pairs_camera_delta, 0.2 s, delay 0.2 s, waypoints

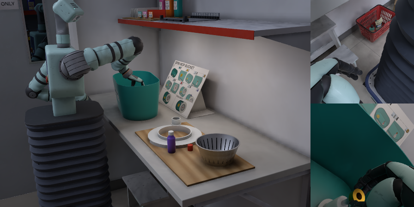R -99 -65 1923, 5 95 30, 100 -5 -2, 16, tips 14 26 104, 20 54 105, 6 55 105. L -440 160 2032, -35 90 -26, -89 -41 -20, 81, tips 13 10 103, 18 -89 104, 3 -90 105. Base. Camera 1501, -5 -95 -29

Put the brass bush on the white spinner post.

R: position x=+1 y=+10 z=+4 rotation rx=-0.4 ry=-0.2 rz=+0.5 grip=-14 thumb thumb_x=+1 thumb_y=+10 thumb_z=-3 index index_x=-1 index_y=-6 index_z=-2 middle middle_x=-1 middle_y=-6 middle_z=-2 | L: position x=+0 y=+0 z=+0 rotation rx=-0.2 ry=+0.6 rz=-0.1 | base forward=+0 left=-1 turn_left=+0.0
